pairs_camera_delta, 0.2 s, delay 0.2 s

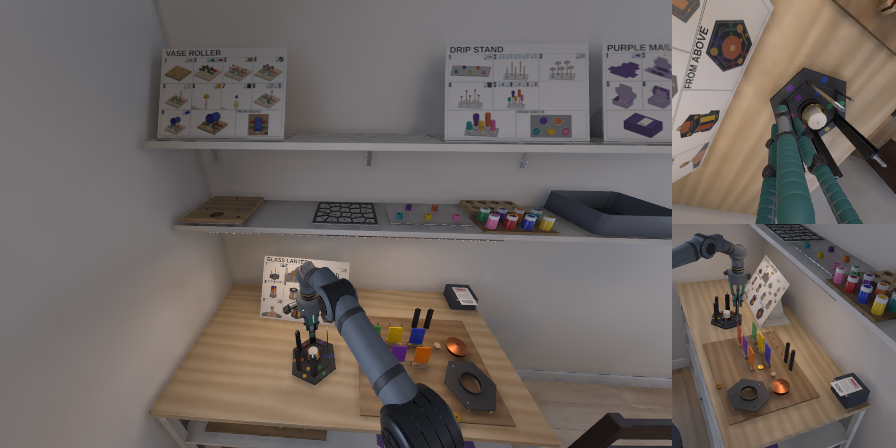R -100 439 933, 0 88 47, 92 18 -34, 24. Base. Camera 918, 0 -88 -47

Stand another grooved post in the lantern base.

position x=+13 y=-62 z=-33 rotation rx=+0.2 ry=+0.4 rz=+0.3 grip=+40
